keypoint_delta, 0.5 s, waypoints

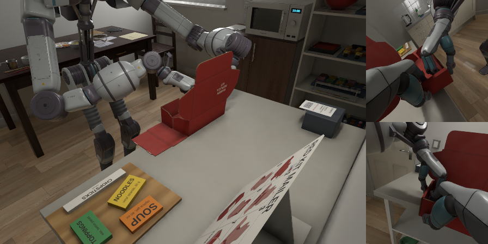R 40 538 1011, 38 91 19, 74 -17 -65, 6, tips 22 47 151, 30 71 153, 6 75 153. L 123 524 968, 2 100 2, 73 -3 68, 3, tips 22 -49 151, 30 -72 153, 5 -72 153. Base. Camera 565, -1 54 84, 100 2 0

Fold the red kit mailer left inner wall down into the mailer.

R501501501495500505504498497t499497502i500501502m500498501 L500510499496500499503500505t503474489i499516493m501509496 B500500500
